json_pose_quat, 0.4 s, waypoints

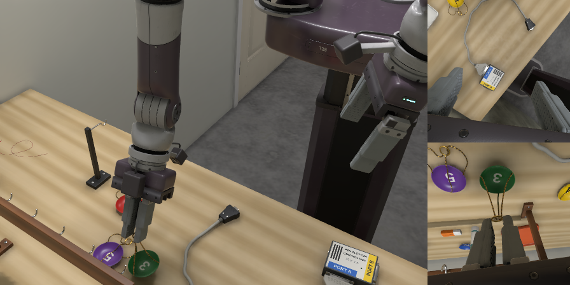R 472 -319 126, 49 -1 -87, 3 100 0, 14. L 348 -1 349, 1 -28 -96, -95 -31 8, 94. Base. Camera 876 -2 729, -72 -30 -63, -39 92 1
{"right": {"position": [0.472, -0.319, 0.126], "rotation": [0.253, 0.013, 0.967, -0.002], "gripper": 0.014}, "left": {"position": [0.348, -0.001, 0.349], "rotation": [0.110, 0.805, -0.576, 0.085], "gripper": 0.094}, "base": [0.000, 0.000, 0.000]}

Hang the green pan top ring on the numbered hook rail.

{"right": {"position": [0.497, -0.352, 0.176], "rotation": [0.258, -0.123, 0.958, 0.036], "gripper": 0.010}, "left": {"position": [0.349, -0.002, 0.350], "rotation": [0.110, 0.805, -0.576, 0.086]}}
